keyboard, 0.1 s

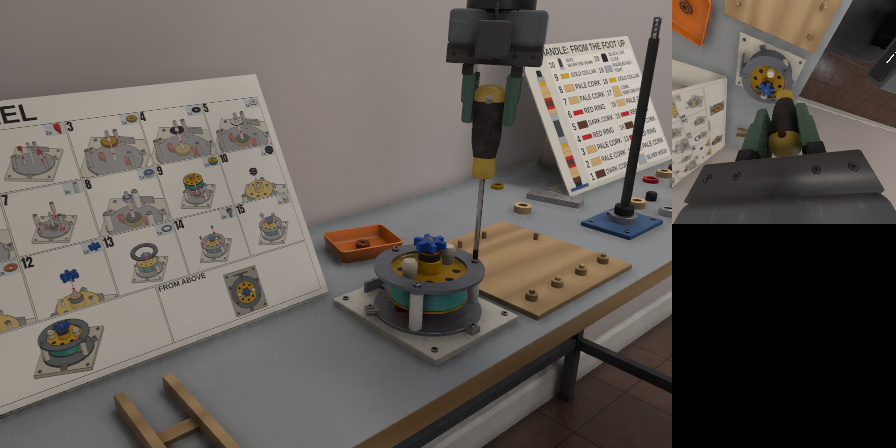R 165 126 655, -4 100 -6, 94 2 -34, 31. Base. Camera 1119, 0 36 93, 100 1 0

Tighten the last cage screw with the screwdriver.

> d2 s1 e13 x10
